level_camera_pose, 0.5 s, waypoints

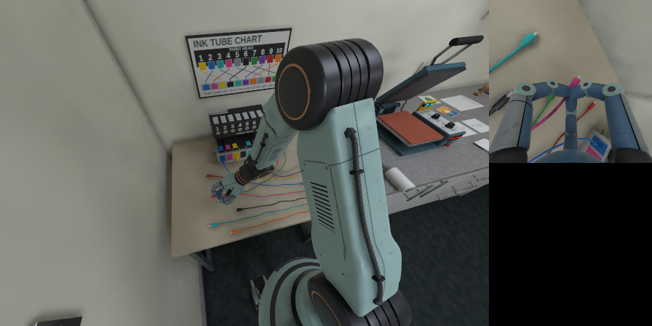R -112 628 328, -65 75 -5, -44 -32 84, 1, tips 0 -10 132, 5 3 130, -8 6 132. Base. Head -14 52. Camera 1556, 0 78 62, 100 0 0
R472657332435575495456468584001t500500500i500500500m500500500 B500500500 E500500

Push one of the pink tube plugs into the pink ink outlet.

R476647347435570530505465594000t500508495i493496495m510493493
